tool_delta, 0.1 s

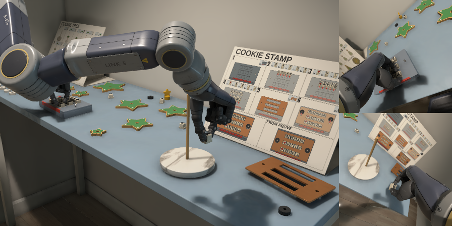R 82 315 729, 0 100 0, 71 0 71, 3, tips 15 35 123, 16 61 125, 7 45 63, -10 43 56, -22 41 51. L -404 419 1281, 1 100 2, -68 2 -73, 11, tips 15 -29 124, 15 -63 125, 7 -46 63, -10 -43 56, -22 -42 51. Base. Camera 473, 0 34 94, 100 0 0

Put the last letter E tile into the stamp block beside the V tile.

R501500441500500499497t502515495i502486494m500500500r500499500l500500500 L498499480500500500503t500502500i499497500m500502507r500502506l500501503 B500500500
